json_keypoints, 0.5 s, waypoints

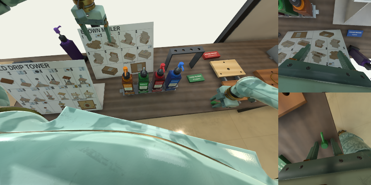R 416 -399 12, 0 0 -100, -99 -17 0, 40. L 499 298 273, 1 0 -100, -12 99 0, 90. Base. Camera 121 14 565, 42 10 -90, 22 -97 0
{"right": {"points": [416.0, -399.3, 132.0, 445.6, -393.9, 12.0, 386.4, -404.2, 12.0]}, "left": {"points": [498.5, 298.3, 393.2, 492.3, 352.8, 273.1, 506.0, 243.5, 273.3]}, "base": [0.0, 0.0, 0.000]}

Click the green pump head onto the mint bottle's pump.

{"right": {"points": [416.1, -399.5, 130.6, 433.0, -396.2, 10.6, 399.7, -402.0, 10.6]}, "left": {"points": [498.7, 297.3, 393.0, 492.6, 352.6, 273.3, 506.4, 243.4, 272.7]}, "base": [0.0, -0.1, 0.000]}
